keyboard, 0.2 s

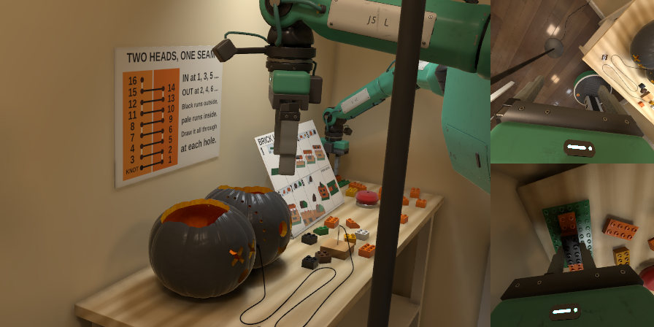R 348 531 2126, 1 100 0, 83 -1 -56, 30. L 63 181 803, 0 100 0, -1 0 100, 110. Base. Camera 1345, 1 24 97, 100 -5 0

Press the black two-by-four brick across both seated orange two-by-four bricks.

R> f4 s1 x10
